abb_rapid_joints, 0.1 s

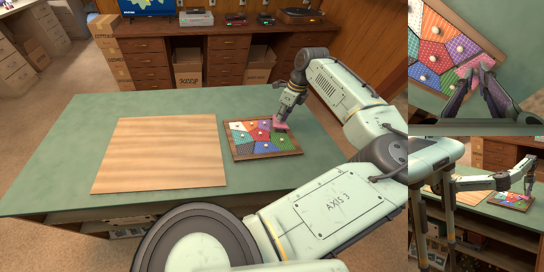R joints 79 100 -90 78 99 -92 141, 689 -380 69, 0 0 -100, 62 -79 0, 12. Torso joints 618. Base. Head -5 51. Camera 232 -7 542, 63 -6 -78, -9 -100 0
MoveAbsJ [78.6,99.6,-90.1,77.8,99.5,-92.1,141.4], vmax, fine, tool0;
g_MoveTo 12.2;
Set_torso [618.2];
Set_base [0.0,0.0,0.0];
Set_head [-5.0,50.9];

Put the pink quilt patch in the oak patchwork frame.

MoveAbsJ [78.5,98.7,-90.6,78.1,98.7,-91.3,142.1], vmax, fine, tool0;
g_MoveTo 11.5;
